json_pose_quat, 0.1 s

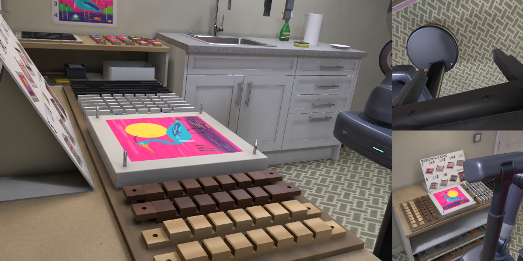R 236 -363 297, 0 0 -100, 0 -100 0, 110. Base. Camera 913 721 329, -36 -87 -34, -93 35 9
{"arm": {"position": [0.236, -0.363, 0.297], "rotation": [0.001, 1.000, 0.000, 0.001], "gripper": 0.110}, "base": [0.000, 0.000, 0.000]}

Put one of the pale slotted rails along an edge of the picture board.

{"arm": {"position": [0.237, -0.364, 0.296], "rotation": [0.000, 1.000, 0.000, 0.000]}, "base": [0.026, -0.021, -0.001]}
